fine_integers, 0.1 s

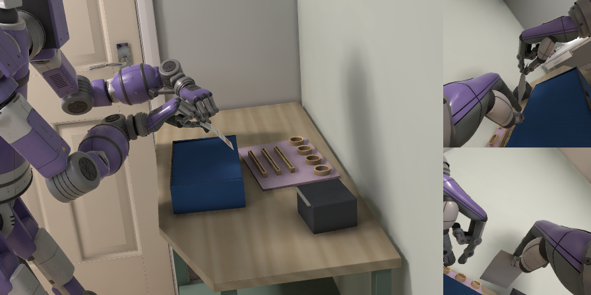R 447 173 190, 87 7 -50, 50 4 87, 0, tips 16 43 124, 17 53 125, 6 45 63, -10 43 55. L 454 269 140, 33 -40 -85, -49 70 -52, 0, tips 15 -38 124, 16 -56 125, 6 -44 74, -10 -40 66. Base. Camera 633 -1491 815, -7 92 -39, 100 4 -9
44687,17330,19036,15305,16512,9577,0,1567,4317,12359,1707,5325,12538,632,4457,6277,-996,4340,5546,45447,26929,13986,-8752,27083,-7415,0,1494,-3751,12419,1629,-5560,12520,617,-4372,7440,-1001,-4025,6605,0,0,0

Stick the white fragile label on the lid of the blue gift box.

43983,18140,18344,15310,16533,9565,0,1824,5424,11955,1911,3897,11939,631,4462,6273,-995,4348,5548,45471,26908,14020,-8751,27081,-7416,9,1503,-3761,12419,1608,-5633,12565,617,-4370,7470,-1026,-4027,6623,4,-11,-3
